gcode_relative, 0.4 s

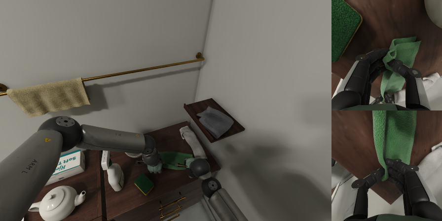R 478 -197 39, 44 -2 -90, 88 -18 44, 4, tips 0 -12 144, 23 5 145, 0 9 147, -23 5 145. L 511 -15 37, 26 -10 -96, 94 -19 27, 3, tips 0 12 143, 23 -3 145, 0 -10 148, -23 -2 145. Base. Head -8 42. Camera 137 -12 808, 73 -10 -67, -14 -99 0

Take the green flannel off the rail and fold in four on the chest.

T1 G91 G1 X-12.1 Y-0.6 Z-6.0 A0.1 B0.5 C0.0 S0.0
T2 G91 G1 X-11.6 Y-1.0 Z-8.0 A-0.1 B-1.1 C0.0 S0.5
